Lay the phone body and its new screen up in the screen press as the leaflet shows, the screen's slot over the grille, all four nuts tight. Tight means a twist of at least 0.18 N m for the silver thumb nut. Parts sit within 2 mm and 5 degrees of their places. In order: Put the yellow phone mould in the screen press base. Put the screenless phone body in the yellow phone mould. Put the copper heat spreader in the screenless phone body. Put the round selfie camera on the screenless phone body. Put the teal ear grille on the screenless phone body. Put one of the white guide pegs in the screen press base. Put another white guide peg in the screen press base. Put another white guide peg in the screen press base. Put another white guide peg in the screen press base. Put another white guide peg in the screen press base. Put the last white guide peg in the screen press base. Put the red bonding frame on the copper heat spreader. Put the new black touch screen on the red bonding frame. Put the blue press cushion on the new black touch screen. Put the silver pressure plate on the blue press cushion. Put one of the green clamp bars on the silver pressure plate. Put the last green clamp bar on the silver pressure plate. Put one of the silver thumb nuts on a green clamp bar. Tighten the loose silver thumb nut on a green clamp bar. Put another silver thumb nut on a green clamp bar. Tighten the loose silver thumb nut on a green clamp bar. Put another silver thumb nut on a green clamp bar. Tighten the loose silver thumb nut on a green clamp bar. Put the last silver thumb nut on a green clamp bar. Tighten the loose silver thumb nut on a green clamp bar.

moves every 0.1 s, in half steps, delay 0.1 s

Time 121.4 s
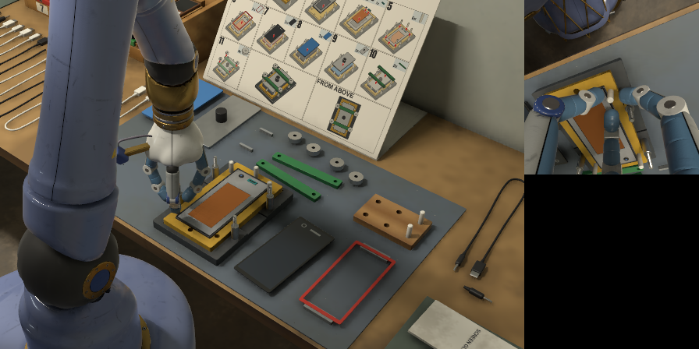C541 R472704470498600496501504600020t500482647i515509646m485509646e462581419

hold
R500498500
hold
hold
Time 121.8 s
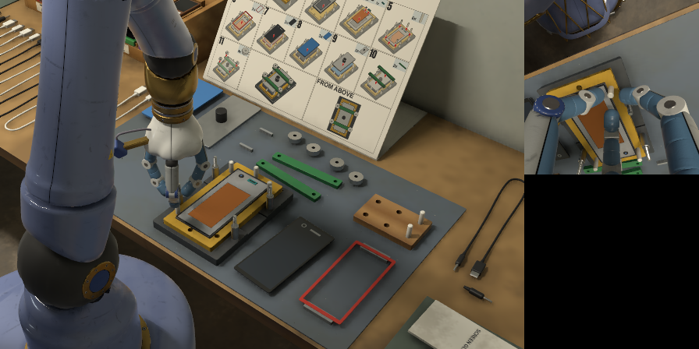C541 R471702470498600496501504600020t500482647i515509646m485509646e461581417

R506486500t500499500i501501500m499501500
R513474499
R535470500501498499500
R559474499501496499500
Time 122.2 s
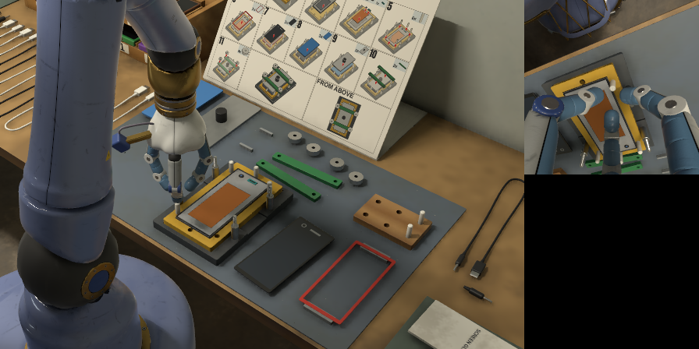C541 R473699470498600496500504600022t500481647i516510646m484510646e460580416

R584484499500494500500
R598492499500494500500
R605498498501494499500
R605498498501494499500
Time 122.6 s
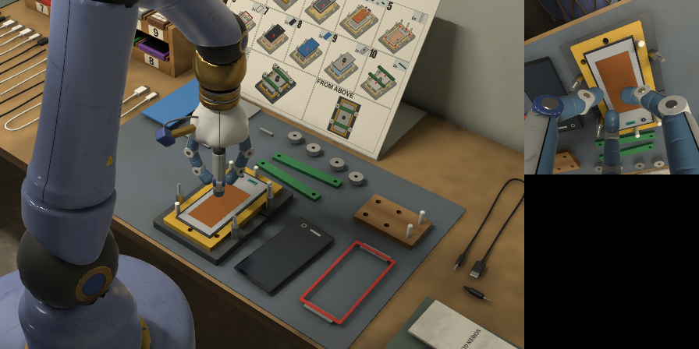C541 R491696469498600496496504600022t500481647i516510646m484510646e464581415

R605498498501494499500
R605498498501494499500
R605498498503494497500
R606498497502494496500
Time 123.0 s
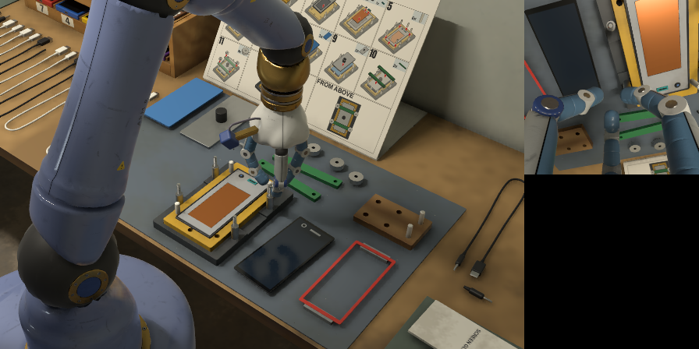C541 R513695469498600497492503600022t500481647i516510646m484510646e474584417

R606498499502494496500e559526505
R603498499501494499500e561530503
R605498498501494499500
R605498498503496497500
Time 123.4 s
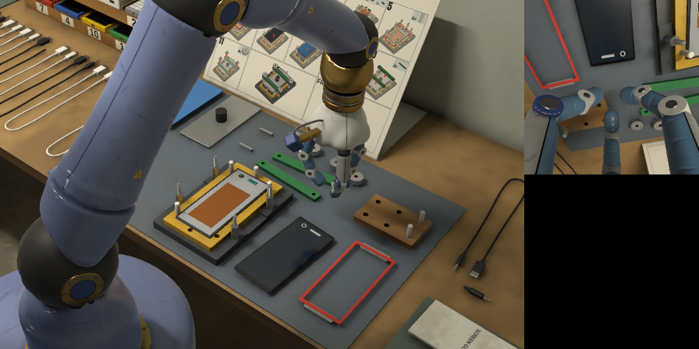C541 R536695468499600498487502599022t500481647i516510646m484510646e486589419

R606498499503496497500
R603500499503494497500
R598508499500494497500
R586518499500494497500
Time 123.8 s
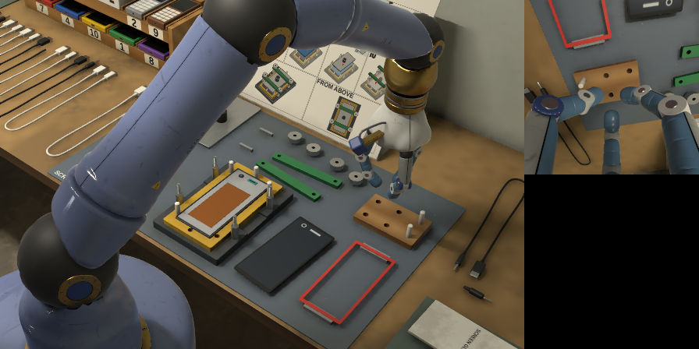C541 R558695467499600499483501599022t500481647i516510646m484510646e499598420

R565534499
R540544499503498497500
R518540502
R504528502
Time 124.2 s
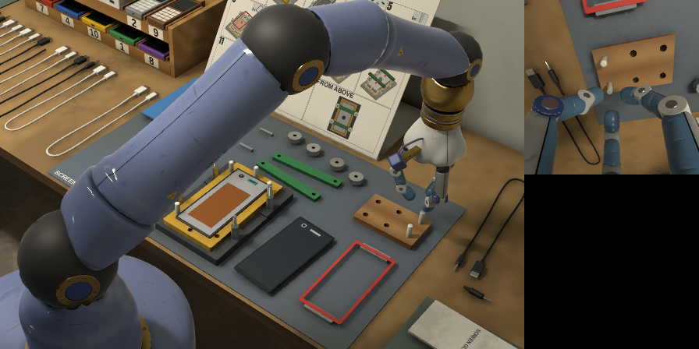C541 R569701467500600499481501598022t500481647i516510646m484510646e508608422

R500516503
hold
R500500500
hold
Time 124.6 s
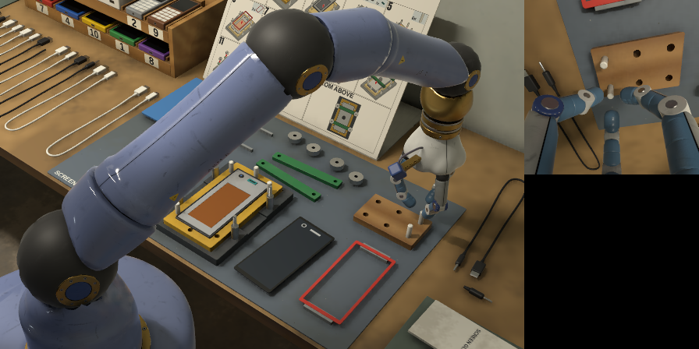C541 R570705467501600500481500598022t500481647i516510646m484510646e510610423

R500500500t500503500i498499500m502499500
R500510500t500505500i496498500m504498500
R500520497t500505500i496498500
R500524497t500505500i496497500m504498500
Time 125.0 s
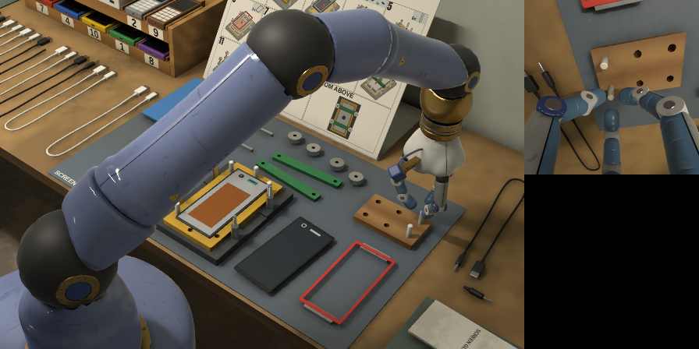C541 R570706467501600500481500598016t500485647i514509646m486509646e510610423

R500520500t500505500i496497500m504497500
R500512500t500505500i496497500m504497500
R500504500t500505500i496498500m504497500
Ri495498500m502499500
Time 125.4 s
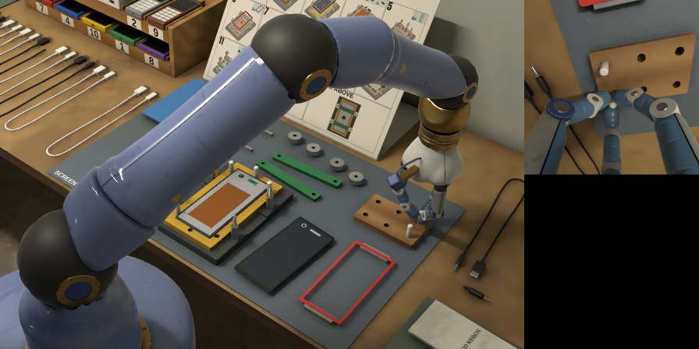C541 R570710467501600500481500598006t500491647i510506647m490506647e511611423

Rt500504497i494497496m506497496
Rt500508494i488493492m512493492
Rt500512492i484490488m517490488
Ri485491490m516491490
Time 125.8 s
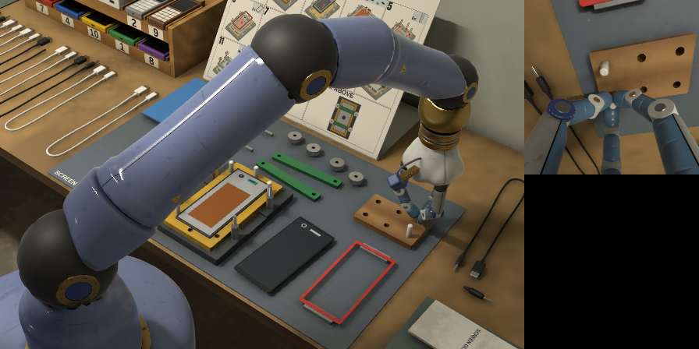C541 R570710467501600500481500598003t500492646i508505646m491505646e511611423

hold
R500496500t500511494
R500484500
R497468500
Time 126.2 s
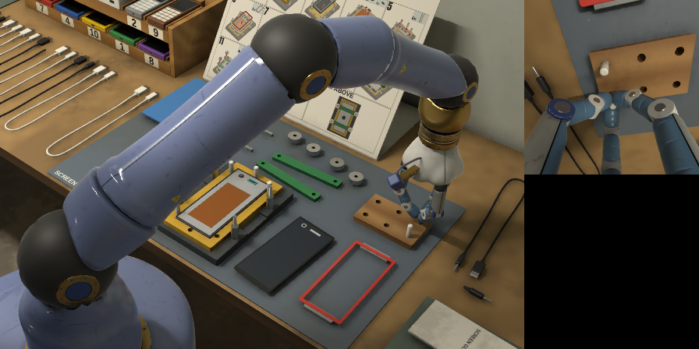C541 R570709467501600500481500598002t500492646i508504646m491505646e511611423

R487450498
R473440498500498500500
R446452495499496501500
R420470493499496501500
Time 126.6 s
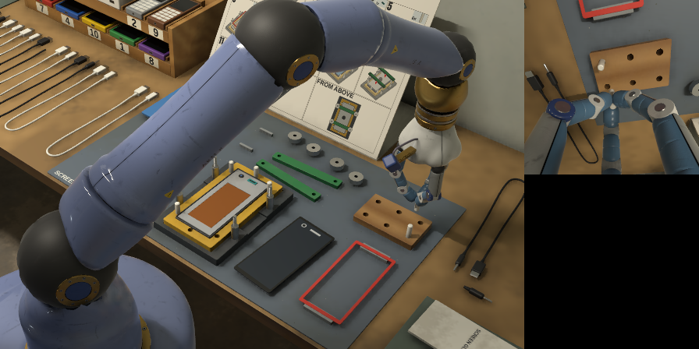C541 R566699467501600500480500598002t500492646i508504646m491505646e507606422

R401482491499496501500
R393488491500494500500
R390490491499494501500
R390490491499494501500
